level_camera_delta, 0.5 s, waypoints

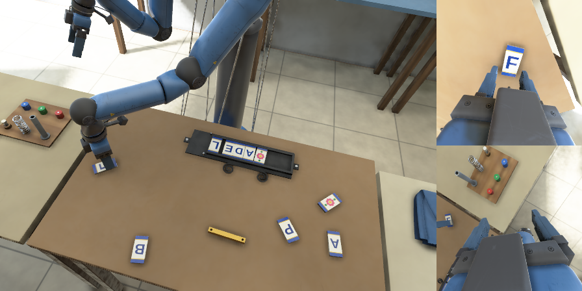R -470 628 890, -39 88 -27, -43 8 90, 94. L -320 801 534, 1 100 0, -48 0 88, 50. Base. Camera 843, 5 80 60, 100 -6 0

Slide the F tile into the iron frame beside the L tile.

R501500500500500500500 L487500496500504501501 B500500500
